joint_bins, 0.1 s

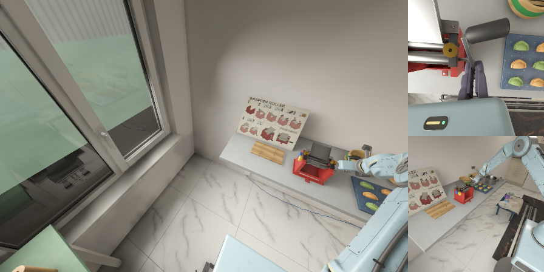R joints 20 48 -2 84 44 22 93, 730 -219 165, 60 1 -80, 23 -96 17, 5. Torso joints 574. Base. Camera 12 226 748, 64 37 -67, 50 -87 0

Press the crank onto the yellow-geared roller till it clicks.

129 135 130 122 138 124 136 0 128 128 128 128
